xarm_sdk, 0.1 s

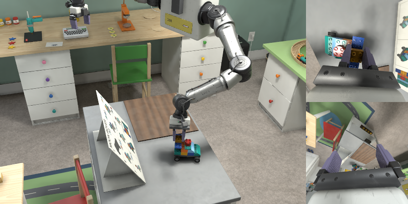R 527 -347 437, 6 10 -99, -97 -22 -8, 94. L 581 446 121, 32 26 -91, 64 -77 1, 31. Base. Camera 1530 1174 1206, -58 -55 -59, -69 72 1
right.set_servo_cartesian([527.0, -346.5, 437.1, -175.3, 4.7, -76.8])
right.set_gripper_position(850)
left.set_servo_cartesian([581.0, 446.4, 120.7, 179.3, -24.5, 40.3])
left.set_gripper_position(278)
base.move(0.0, 0.0, 0.0)

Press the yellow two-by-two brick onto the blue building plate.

right.set_servo_cartesian([526.4, -347.1, 437.1, -175.4, 4.7, -76.8])
left.set_servo_cartesian([577.2, 445.2, 109.8, 179.6, -24.3, 40.1])
left.set_gripper_position(0)
base.move(-0.1, 0.0, 0.0)
